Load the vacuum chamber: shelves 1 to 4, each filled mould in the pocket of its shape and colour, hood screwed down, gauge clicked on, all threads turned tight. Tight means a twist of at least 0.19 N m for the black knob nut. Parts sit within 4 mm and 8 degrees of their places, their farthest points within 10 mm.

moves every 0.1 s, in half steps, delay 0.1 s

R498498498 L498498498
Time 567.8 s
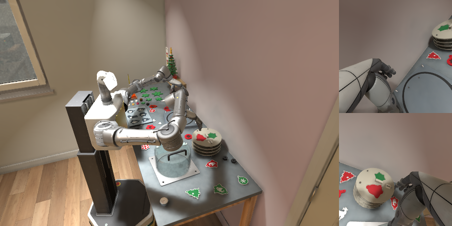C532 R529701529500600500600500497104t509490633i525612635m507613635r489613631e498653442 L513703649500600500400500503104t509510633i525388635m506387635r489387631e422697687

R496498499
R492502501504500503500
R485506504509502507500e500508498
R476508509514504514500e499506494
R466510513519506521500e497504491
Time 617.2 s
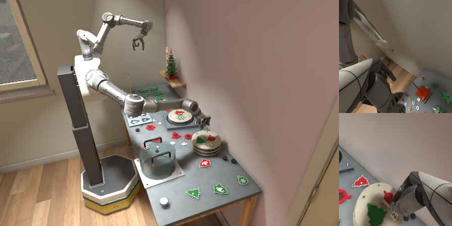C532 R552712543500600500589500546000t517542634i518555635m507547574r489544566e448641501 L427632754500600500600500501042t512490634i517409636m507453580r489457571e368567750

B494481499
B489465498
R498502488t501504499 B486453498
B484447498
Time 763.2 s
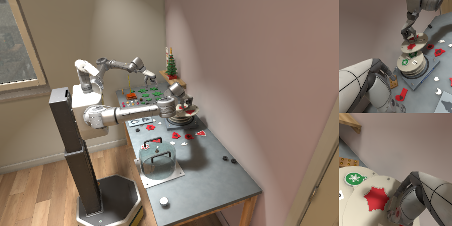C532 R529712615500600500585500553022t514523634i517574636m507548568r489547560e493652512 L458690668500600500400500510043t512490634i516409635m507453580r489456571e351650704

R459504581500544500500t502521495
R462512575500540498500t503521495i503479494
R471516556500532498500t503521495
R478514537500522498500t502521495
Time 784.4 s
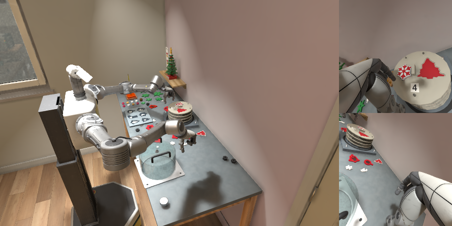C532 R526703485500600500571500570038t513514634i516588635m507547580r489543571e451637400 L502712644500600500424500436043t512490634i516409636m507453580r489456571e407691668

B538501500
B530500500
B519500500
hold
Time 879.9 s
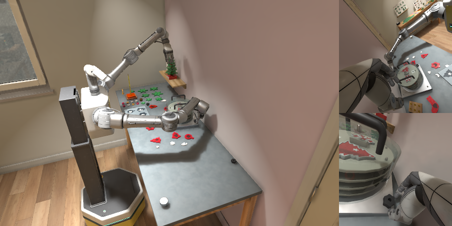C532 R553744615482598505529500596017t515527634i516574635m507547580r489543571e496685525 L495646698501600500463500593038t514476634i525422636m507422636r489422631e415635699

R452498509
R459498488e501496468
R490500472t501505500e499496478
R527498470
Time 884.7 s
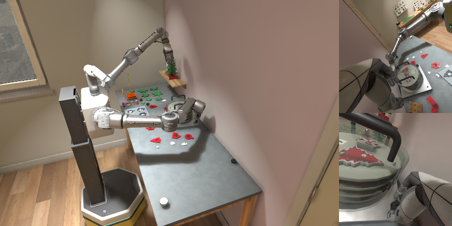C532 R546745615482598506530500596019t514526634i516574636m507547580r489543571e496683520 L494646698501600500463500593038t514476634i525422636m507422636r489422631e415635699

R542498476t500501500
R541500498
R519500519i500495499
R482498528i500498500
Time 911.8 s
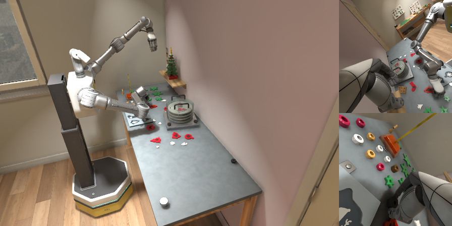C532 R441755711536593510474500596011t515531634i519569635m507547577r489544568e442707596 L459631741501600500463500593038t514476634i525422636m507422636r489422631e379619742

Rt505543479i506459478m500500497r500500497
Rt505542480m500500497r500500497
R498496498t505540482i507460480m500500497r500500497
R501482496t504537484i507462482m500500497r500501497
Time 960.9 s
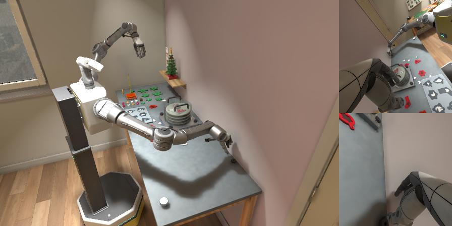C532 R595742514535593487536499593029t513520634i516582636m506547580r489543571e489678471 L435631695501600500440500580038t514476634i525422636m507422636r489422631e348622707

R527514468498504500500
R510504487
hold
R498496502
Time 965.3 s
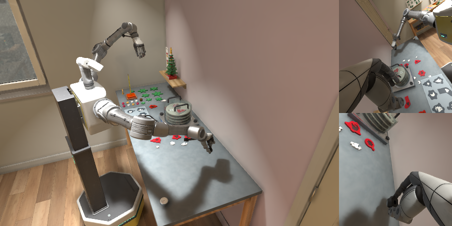C532 R559727505536592486537500593012t515531634i517570635m507549567r489547560e466642447 L435631695501600500440500580038t514476634i525422636m507422636r489422631e348623707

Rt505532487
Rt505532488i506469487
Rt505532488
R496492499t505532487 L496496499
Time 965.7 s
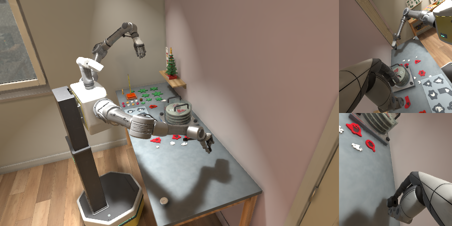C532 R558727505535593486537500593012t515531634i516570635m507549567r489547560e465640447 L435631695501600500440500580038t514476634i525422636m507422636r489422631e348623707

R496482499t505532487e502492500 L496484499e506488501
R496468499t505531488e504476501 L496470499e504472501
R498454500t504531488i505470488e504462501 L496456501e504456501
R496444499t504531488e502456500 L496446501e506452499
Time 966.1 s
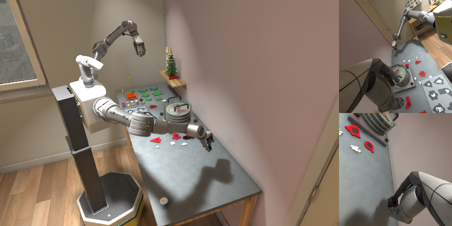C532 R558723505535593486537500593012t515531634i516570635m507549567r489547560e465637447 L435626694501600500440500580038t514476634i525422636m507422636r489422631e348620707

R498438500t504531488i503469487e502452502 L496438501e510448498
R496446499t505535485i497466483e502456502 L496446499e509452497
R498454502t507539482i497463480e504464501 L496458499e506460499
R496460501t507542480i501460478e504468501 L496462499e504462501
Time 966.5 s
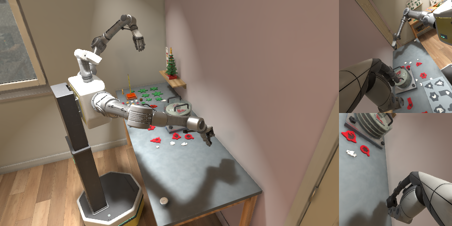C532 R558711505535593486537500593012t515531634i518570635m507549567r489547560e465624447 L435615694501600500440500580038t514476634i525422636m507422636r489422631e349608707

R498458502t507541481i506461480e504468501 L496460501e504460501
R498460500t507539482i507463482e504466501 L496458501e504460501
R496458499t507536484i506466484e504466501 L496458499e506460501
R496456499t507535485i506467485e504464501 L496458499e506460501
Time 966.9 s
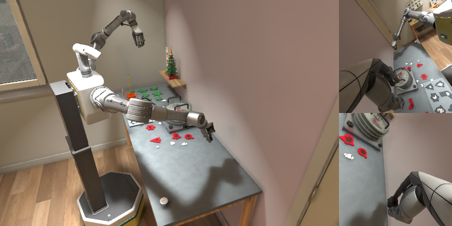C532 R558703505535593486537500593012t515531634i516570635m507549567r489547560e465616447 L435606695501600500440500580038t514476634i525422636m507422636r489422631e349600707

R496460499t507533487i506469487e504468501 L496462501e504460501
R498470502t506531488i505471488e508476501 L496474501e500466502
Rt506530489i505472489 L496488499
Rt505528490
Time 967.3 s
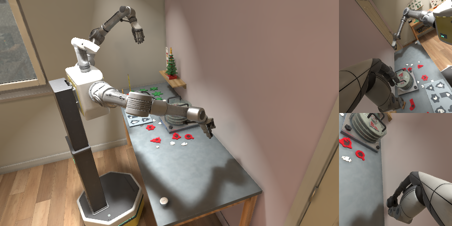C532 R558698505535593486537500593011t515532634i523570636m507549567r489547560e465611447 L435601695501600500440500580038t514476634i525422636m507422636r489422631e348594707

Rt507535485i500465483
Rt507537484
Rt507534486i506468486
Rt507533487i506470487 B500501501
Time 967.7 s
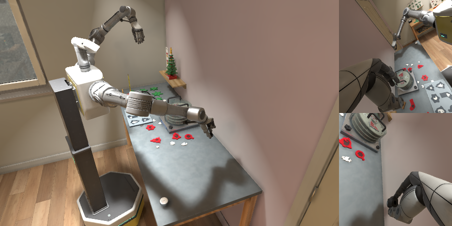C532 R558698505535593486537500593012t515531634i516570635m507549567r489547560e465610447 L435601695501600500440500580038t514476634i525422636m507422636r489422631e348593707

Rt507531488i506471488 B502509506
Rt506530488 L496498501 B504522517
Rt506530489i505472489 B507536528
Rt506529489 B508549538
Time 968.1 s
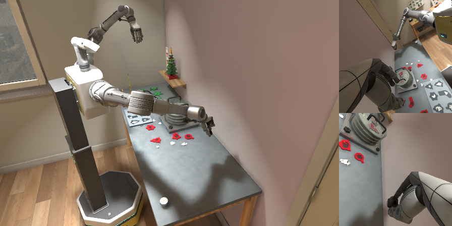C532 R558699519535593489533499594012t515531634i516570635m507549567r489547560e467610459 L427600703500600501437499578038t514476634i525422636m507422636r489422631e338593714

B510558544
Ri505473489 B510563548
B510562548
B509558545
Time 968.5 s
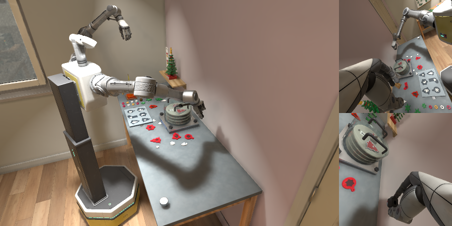C532 R550697564537593492522500598012t515531634i516570635m507549567r489547560e468610487 L399601733501600500429501570038t514476634i525422636m507422636r489422631e315593728

Ri505472489 B508550539
B507539531
B505525520
B502511509
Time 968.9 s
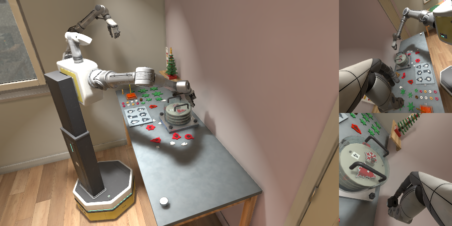C532 R539697601538592495512500599012t515531634i516570635m507549567r489547560e466610518 L372601753501600500422501562038t514476634i525422636m507422636r489422631e287593741

hold
hold
hold
hold
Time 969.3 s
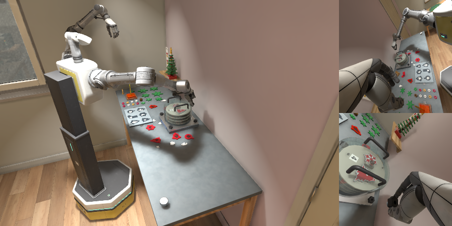C532 R540698602537593496511500599012t515531634i517570635m507549567r489547560e465610523 L372600752501600501421500562038t514476634i525422636m507422636r489422631e283593742

hold
hold
hold
hold
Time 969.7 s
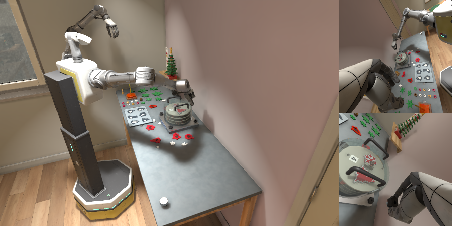C532 R539697603538593496511500599012t515531634i517570635m507549567r489547560e465610523 L371601754501600500421501562038t514476634i525422636m507422636r489422631e283593743

hold
R498498500500502500500
R494498513500508500500
R491498531500518500500
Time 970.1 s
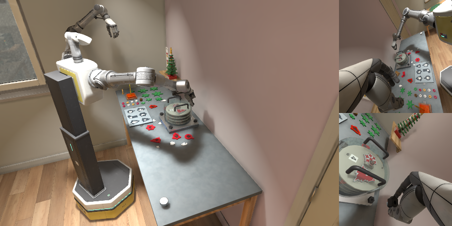C532 R539698603537593495513500599012t515531634i517570635m507549567r489547560e465611523 L371601753501600501421500562038t514476634i525422636m507422636r489422631e283593743

R487500557500534500500
R486500579500550500500
R485498601500564498500
R484496617500576498500
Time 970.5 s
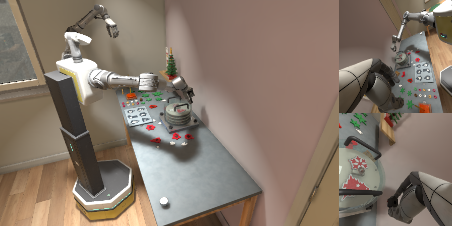C532 R537698617533593483544501590012t515531634i517570635m507549567r489547560e472626527 L371601753501600501421500562038t514476634i525422636m507422636r489422631e284593743

R483496627500582498500
R482498631500584498500
R480498630498584498500
R478498628498582498500
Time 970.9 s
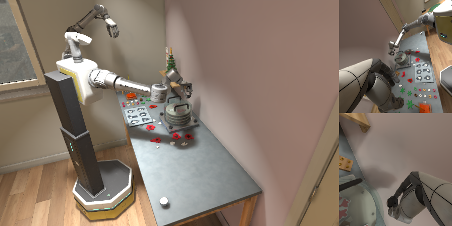C532 R534699642518593468586500550012t515531634i517570635m507549567r489547560e483653557 L371601753501600501421500562038t514476634i525422636m507422636r489422631e284593743

R478516618498574498500
R480546602498566498500
R485584573498548500500
R489616543498528500500
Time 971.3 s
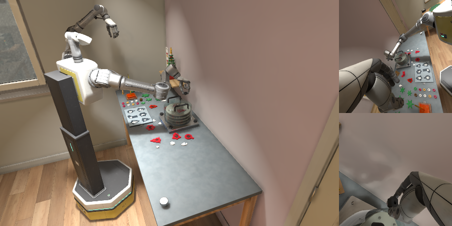C532 R531705661503593464600500509012t515531634i517570635m507549567r489547560e482663586 L371601754501600500421500562038t514476634i525422636m507422636r489422631e283593742

R495628521498516500500e467554558
R496622514500512498500e468548550
R497596510500508498500e472536540
R497564506500504500500
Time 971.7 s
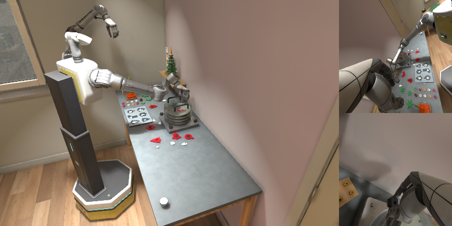C532 R530729667499593462600500496012t515531634i517570635m507549567r489547560e476673601 L371601753501600500421500562038t514476634i525422636m507422636r489422631e283593742

R498532502
R496512499
hold
hold
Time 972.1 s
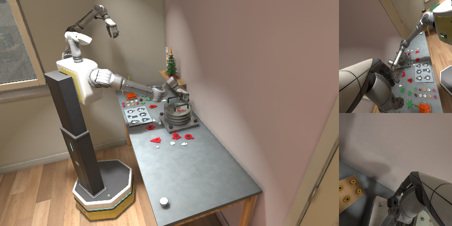C532 R529735668498593462600500495012t515531634i517570635m507549567r489547560e473677604 L371601754501600500421500562038t514476634i525422636m507422636r489422631e283593742

R500498498
hold
hold
Re511476506
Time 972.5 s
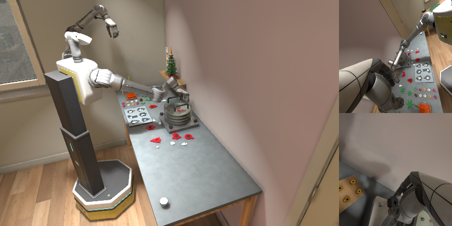C532 R529735668498593462600500495012t515531634i517570635m507549567r489547560e473677604 L371601754501600500421500562038t514476634i525422636m507422636r489422631e283593742

Re521456505
Re523446508
Re519448511
Re516448515
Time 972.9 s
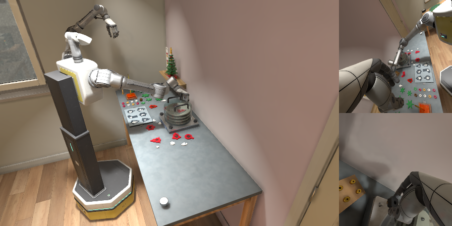C532 R529735668499593462600500496012t515531634i517570635m507549567r489547560e477670603 L371601754501600500421500562038t514476634i525422636m507422636r489422631e283593742

hold
Re502484510
hold
hold
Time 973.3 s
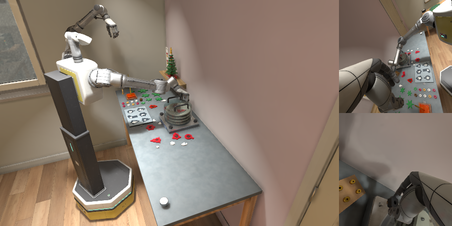C532 R529735668498593462600500495012t515531634i517570635m507549567r489547560e479662604 L371601754501600500421500562038t514476634i525422636m507422636r489422631e283593742

hold
R498500498
R498504498t505530489i505471488
R499508496
R499508496
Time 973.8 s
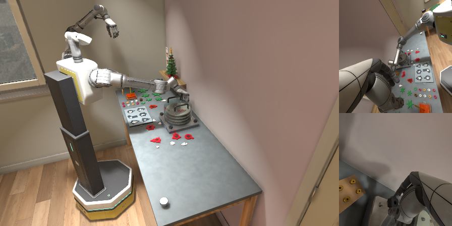C532 R529736667498593462600500495012t515531634i516570635m507549567r489547560e479662604 L371601754501600500421500562038t514476634i525422636m507422636r489422631e283593742

R499508496
R499510496
R499510496
R499510496
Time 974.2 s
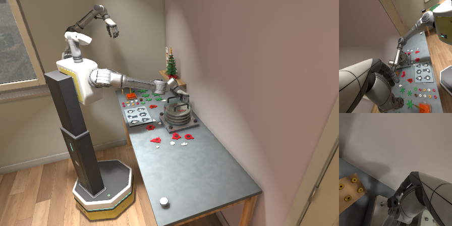C532 R529738667498593462600500496012t515531634i517570635m507549567r489547560e479664604 L371601754501600500421500562038t514476634i525422636m507422636r489422631e283593742

R499510496
R499510496
R498510498
R498510498
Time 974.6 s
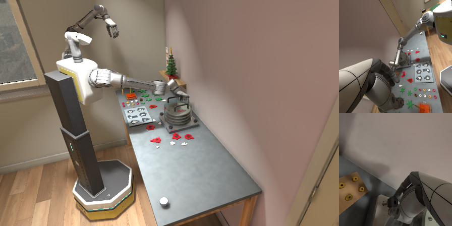C532 R529741667498593462600500495012t515531634i517570635m507549567r489547560e478665605 L371601754501600500421500562038t514476634i525422636m507422636r489422631e283593742

R498510498
R498508498
R498510498
R498514500
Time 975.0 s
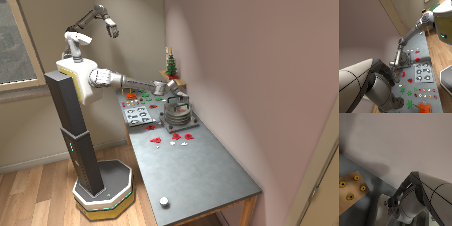C532 R529742667498593462600500495012t515531634i517570635m507549567r489547560e478666605 L371601753501600500421500562038t514476634i525422636m507422636r489422631e283593742

R500514498
R501508496
R499508494t505532488i505471488
Rt505532487i505470487
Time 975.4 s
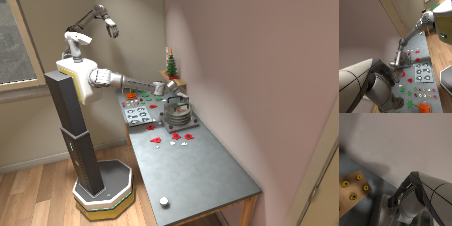C532 R529745667498593462600500496012t515531634i517570635m507549567r489547560e477668606 L370601754501600500421500562038t514476634i525422636m507422636r489422631e283593742

Rt506532487
R501500496t506533487i506469487
Rt505533487i504469486
hold
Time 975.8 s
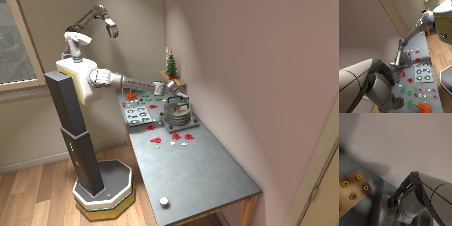C532 R529744667498593462600500496012t515531634i516570635m507549567r489547560e477668606 L370601754501600500421500562038t514476634i525422636m507422636r489422631e283593742

hold
hold
hold
R498500500t503521493i501481493
R498498502t500504499i500497499
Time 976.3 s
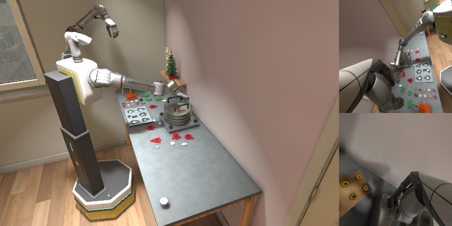C532 R529744667498593462600500495012t515531634i518569635m507549567r489547560e477668606 L371601754501600500421500562038t514476634i525422636m507422636r489422631e283593742

R498498502t500499500i501500500
R497498504i502500500
R498498514t500499500i501500500
R499498522
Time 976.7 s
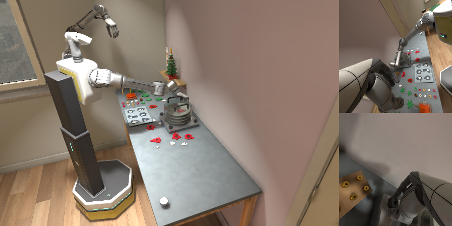C532 R529745668498593462600500495015t515529634i518572635m507549567r489547560e476668608 L371601753501600500421500562038t514476634i525422636m507422636r489422631e283593742

R491496519t500498500i500501500
R483496504
R484498473
R494500448
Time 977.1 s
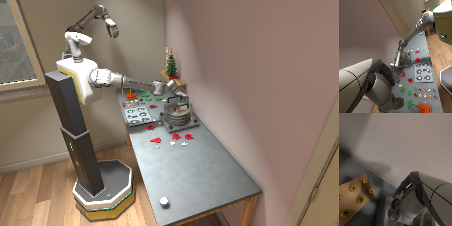C532 R527744671498593463600500496019t515527634i518575636m507549567r489547560e476668608 L371601754501600500421500562038t514476634i525422636m507422636r489422631e283593742

R514500451500502500500
R526500478i500493499
R523498520m500500501
R507498548i499500500m500499506r500498505
